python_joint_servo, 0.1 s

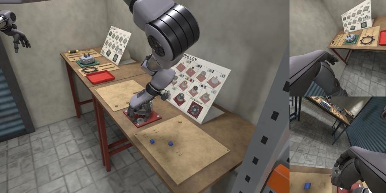R joints -45 43 110 73 -62 -104, 108 -365 101, 3 -4 -100, -15 99 -5, 26, tips 15 25 124, 22 67 126, 5 66 125, -12 42 56, -28 40 51. L joints 21 21 80 23 -65 -4, 592 424 260, 0 0 -100, -100 0 0, 96, tips 15 12 123, 26 -105 124, 5 -106 125, -16 -106 122, -40 -102 103. Torso joints 742. Base. Camera -541 -424 594, 86 5 -50, 6 -100 0
right.servo_j([-0.778, 0.748, 1.914, 1.276, -1.075, -1.807])
right.gripper.move(0.026)
right.move_thumb(0.015, 0.025, 0.124)
right.move_index(0.022, 0.067, 0.126)
right.move_middle(0.005, 0.066, 0.125)
right.move_ring(-0.012, 0.042, 0.056)
right.move_little(-0.028, 0.040, 0.051)
left.servo_j([0.372, 0.370, 1.398, 0.394, -1.137, -0.068])
left.gripper.move(0.096)
left.move_thumb(0.015, 0.012, 0.123)
left.move_index(0.026, -0.105, 0.124)
left.move_middle(0.005, -0.106, 0.125)
left.move_ring(-0.016, -0.106, 0.122)
left.move_little(-0.040, -0.102, 0.103)
torso.move(0.742)
base.move(0.000, 0.000, 0.000)

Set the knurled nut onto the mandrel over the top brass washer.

right.servo_j([-0.636, 0.779, 1.941, 1.306, -1.235, -1.735])
right.gripper.move(0.012)
right.move_thumb(0.017, 0.042, 0.120)
right.move_index(0.021, 0.056, 0.123)
right.move_middle(0.005, 0.057, 0.122)
right.move_little(-0.027, 0.040, 0.051)
